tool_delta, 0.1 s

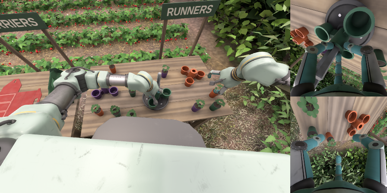R 398 476 365, 10 90 43, 20 -44 88, 81, tips 0 -49 146, 42 24 146, -42 24 146. L 63 590 376, 32 88 35, -60 47 -64, 31, tips 0 24 147, 20 -12 146, -20 -12 146. Base. Camera 714, 0 87 50, 100 0 0

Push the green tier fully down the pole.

R500500501500500500501t500500500i501501500m499501500 L501508509497500500501t500499500i503503501m499504501 B500500500
